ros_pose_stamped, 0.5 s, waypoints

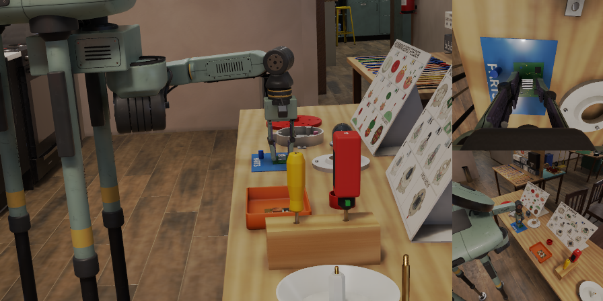R 544 285 826, -1 1 -100, 100 4 -1, 32. Base. Camera 490 -1420 1291, -5 96 -26, 100 4 -6
pose: {position: {x: 0.5443, y: 0.2853, z: 0.8259}, orientation: {x: -0.693, y: -0.721, z: -0.001, w: 0.006}}
gripper: {position: 0.0321}
base: {forward: 0.0000, left: 0.0000, turn_left: 0.000}

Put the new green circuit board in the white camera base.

pose: {position: {x: 0.5446, y: 0.2857, z: 0.8254}, orientation: {x: -0.693, y: -0.721, z: -0.001, w: 0.006}}
gripper: {position: 0.0091}
base: {forward: -0.0001, left: 0.0002, turn_left: 0.000}
